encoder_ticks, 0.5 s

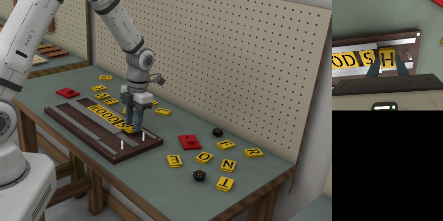R joints 42 28 117 0 41 2, 389 -294 53, -7 7 -100, -69 -72 0, 37. Torso joints 499. Base. Camera -721 -470 651, 90 6 -43, 9 -99 6
2525,2363,3381,2050,2512,2067,37,499,0,0,2048

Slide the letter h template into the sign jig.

2523,2373,3384,2048,2497,2058,30,499,0,0,2048
